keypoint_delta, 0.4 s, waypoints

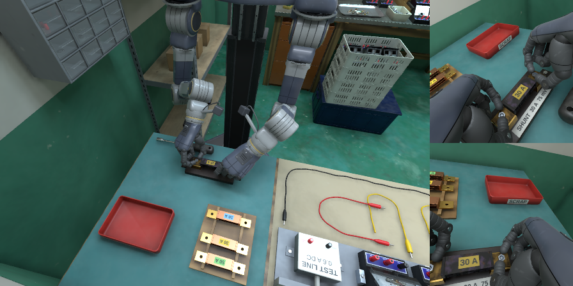R -64 595 415, 26 93 -27, -72 0 -70, 4, tips 18 32 106, 18 59 108, 7 44 66, -10 41 58, -22 41 53. L 30 594 390, -26 93 27, 71 0 70, 4, tips 18 -33 106, 20 -60 108, 6 -43 66, -10 -40 59, -22 -41 53. Base. Camera 633, 0 77 64, 100 0 0

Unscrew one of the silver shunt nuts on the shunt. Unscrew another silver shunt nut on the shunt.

R501500500502501503495501497t500500500i499502499m500500502r500500502l500500500 L500499502503501503497500497t500500500i498499500m500500505r500500504l501502503 B500500500
